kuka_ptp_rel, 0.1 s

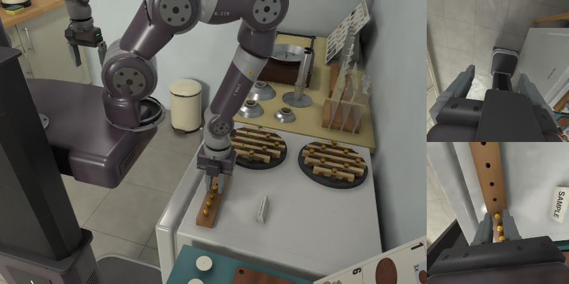R joints 65 36 43 123 0 -21 114, 138 -359 53, -1 0 -100, 1 -100 0, 24. L joints -7 15 23 113 0 30 7, 387 147 231, 0 0 -100, 0 -100 0, 94. Torso joints 841. Base. Camera -475 -504 704, 76 19 -62, 27 -96 3

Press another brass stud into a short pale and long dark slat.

R: PTP_REL {A1 0.00, A2 0.27, A3 0.02, A4 -0.31, A5 0.02, A6 0.04, A7 -0.02}
